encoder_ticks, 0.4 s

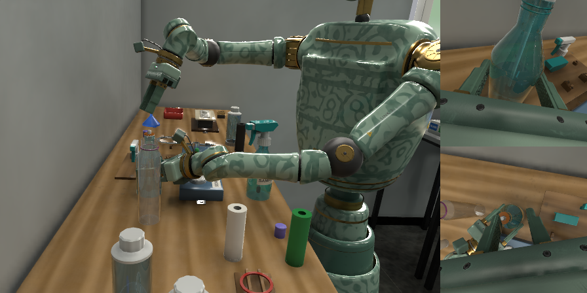R joints 91 38 -75 92 -144 97 24, 622 -194 236, 45 6 -89, -1 -100 -7, 40. L joints 52 -6 -51 50 -103 24 -63, 625 -157 76, 50 -82 -29, -85 -52 1, 70. Torso joints 317. Base. Camera 915 664 427, -50 -81 -31, -86 50 7
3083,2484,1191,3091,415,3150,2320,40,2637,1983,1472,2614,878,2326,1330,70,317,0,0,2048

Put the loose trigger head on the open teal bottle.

3071,2537,1247,3016,442,3270,2560,40,2638,1982,1471,2613,877,2327,1332,64,316,0,0,2048
